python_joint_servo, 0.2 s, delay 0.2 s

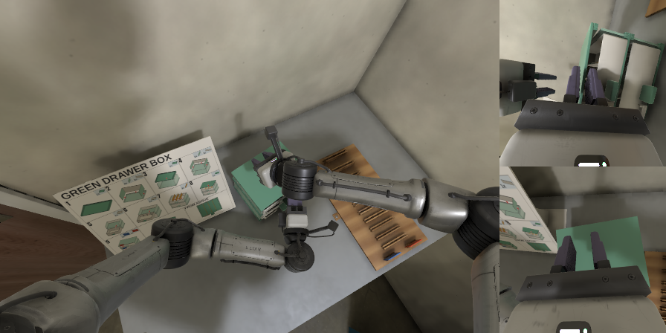R joints 76 21 -107 106 30 -41 -120, 494 67 227, 43 57 -70, 80 -60 0, 28. L joints 28 3 -84 86 -58 -96 7, 447 -48 159, 96 26 -7, -5 -7 -100, 13. Torso joints 589. Base. Head 17 66. Camera 217 18 815, 39 12 -91, 30 -95 0
right.servo_j([1.333, 0.366, -1.870, 1.848, 0.530, -0.720, -2.091])
right.gripper.move(0.028)
left.servo_j([0.482, 0.056, -1.461, 1.508, -1.011, -1.680, 0.121])
left.gripper.move(0.013)
torso.move(0.589)
base.move(0.000, 0.000, 0.000)
head.move(0.302, 1.149)

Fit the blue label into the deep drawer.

left.servo_j([0.457, 0.003, -1.479, 1.484, -1.041, -1.712, 0.109])
